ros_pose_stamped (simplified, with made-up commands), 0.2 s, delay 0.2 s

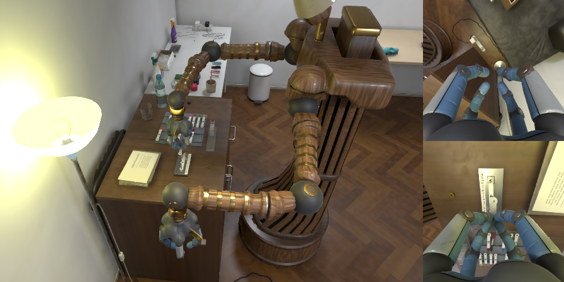R 634 197 958, -2 1 -100, 74 -67 -2, 11, tips 0 -15 177, 16 1 177, 1 16 177, -16 -1 177. L 502 781 1017, 0 0 -100, -17 99 0, 33, tips 0 26 179, 26 0 179, 0 -26 178, -27 0 179. Base. Camera 311 1361 2062, 10 -74 -67, -99 -14 0
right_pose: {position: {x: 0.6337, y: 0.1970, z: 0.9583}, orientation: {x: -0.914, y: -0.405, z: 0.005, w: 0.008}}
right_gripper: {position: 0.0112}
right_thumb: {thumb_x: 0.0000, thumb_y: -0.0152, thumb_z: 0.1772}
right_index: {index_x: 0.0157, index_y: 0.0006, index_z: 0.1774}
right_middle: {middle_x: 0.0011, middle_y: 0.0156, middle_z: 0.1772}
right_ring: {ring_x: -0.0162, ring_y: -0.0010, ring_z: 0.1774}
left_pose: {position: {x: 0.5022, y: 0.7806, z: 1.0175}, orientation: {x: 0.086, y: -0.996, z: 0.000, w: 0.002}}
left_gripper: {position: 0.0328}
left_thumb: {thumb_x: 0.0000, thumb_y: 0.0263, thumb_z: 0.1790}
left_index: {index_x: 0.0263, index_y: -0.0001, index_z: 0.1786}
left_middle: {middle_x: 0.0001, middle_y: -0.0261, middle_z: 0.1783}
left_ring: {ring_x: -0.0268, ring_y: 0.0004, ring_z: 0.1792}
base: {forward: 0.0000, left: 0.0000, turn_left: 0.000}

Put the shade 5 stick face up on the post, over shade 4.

right_pose: {position: {x: 0.6241, y: 0.2228, z: 0.9518}, orientation: {x: -0.913, y: -0.408, z: 0.004, w: 0.011}}
right_gripper: {position: 0.0000}
right_thumb: {thumb_x: 0.0000, thumb_y: -0.0126, thumb_z: 0.1758}
right_index: {index_x: 0.0103, index_y: -0.0006, index_z: 0.1747}
right_middle: {middle_x: 0.0000, middle_y: 0.0100, middle_z: 0.1744}
right_ring: {ring_x: -0.0104, ring_y: 0.0003, ring_z: 0.1745}
left_pose: {position: {x: 0.5023, y: 0.7803, z: 1.0176}, orientation: {x: 0.086, y: -0.996, z: 0.001, w: 0.002}}
left_gripper: {position: 0.0329}
left_thumb: {thumb_x: 0.0000, thumb_y: 0.0262, thumb_z: 0.1790}
left_index: {index_x: 0.0264, index_y: 0.0000, index_z: 0.1786}
left_middle: {middle_x: 0.0000, middle_y: -0.0262, middle_z: 0.1783}
left_ring: {ring_x: -0.0267, ring_y: 0.0004, ring_z: 0.1792}
base: {forward: -0.0001, left: 0.0000, turn_left: 0.000}
